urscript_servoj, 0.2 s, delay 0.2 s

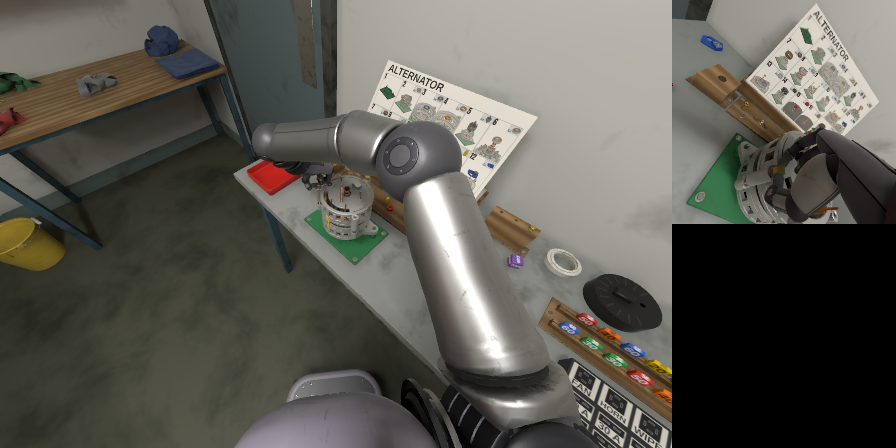R joints 117 -4 46 66 -76 -85 124, 573 -9 155, 0 0 -100, 39 -92 1, 4, tips 14 26 90, 16 47 92, 6 38 53, -9 36 47. Torso joints 811. Base. Head -6 54. Camera 122 -7 613, 58 -6 -81, -10 -100 0
servoj([2.0376, -0.0703, 0.8052, 1.1567, -1.3301, -1.4852, 2.1716])
rq_move(242)
set_thumb([0.014, 0.026, 0.090])
set_index([0.016, 0.047, 0.092])
set_middle([0.006, 0.038, 0.053])
set_ring([-0.009, 0.036, 0.047])
set_torso([0.811])
set_base([0.000, 0.000, 0.0000])
set_head([-0.0977, 0.9489])

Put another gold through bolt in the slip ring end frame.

servoj([2.0133, -0.0999, 0.7986, 1.0850, -1.2924, -1.5320, 2.2024])
rq_move(255)
set_thumb([0.017, 0.033, 0.087])
set_index([0.017, 0.041, 0.088])
set_middle([0.006, 0.037, 0.053])
set_base([0.000, 0.000, 0.0001])
